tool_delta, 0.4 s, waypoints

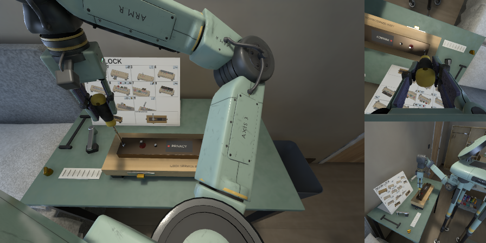R -200 251 269, -1 100 0, -96 -1 -26, 31. Base. Head 22 48. Camera 534, 0 74 67, 100 0 0

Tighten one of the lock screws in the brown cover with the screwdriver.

R501499505500500430469 B500500500 E499500
